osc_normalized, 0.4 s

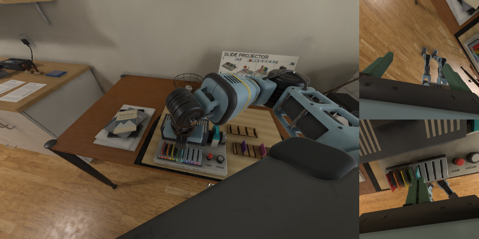R 383 -137 130, 10 -6 -99, -58 -82 -1, 2. L 397 304 401, 0 0 -100, 0 -100 0, 110. Base. Head -24 47. Camera 180 -32 520, 62 -28 -73, -41 -91 0

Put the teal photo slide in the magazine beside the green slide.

[-0.002, -0.005, -0.050, 0.001, -0.001, 0.013, 0.94, 0.000, 0.000, 0.000, 0.000, 0.000, 0.000, -1.00, 0.000, 0.000, 0.000, 0.000, 0.000]
